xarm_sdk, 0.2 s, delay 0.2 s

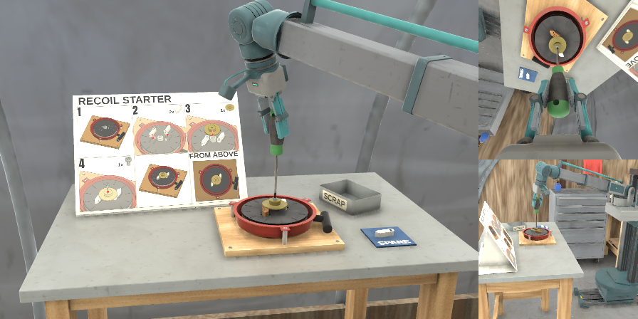R 856 474 1098, 14 -27 -95, 89 45 1, 32. Camera -147 706 1341, 95 -14 -29, -15 -99 1
arm.set_servo_cartesian([856.2, 474.0, 1097.6, 179.5, 17.7, 116.6])
arm.set_gripper_position(285)

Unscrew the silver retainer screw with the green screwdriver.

arm.set_servo_cartesian([854.5, 468.5, 1094.7, 180.0, 17.9, 184.5])
arm.set_gripper_position(204)
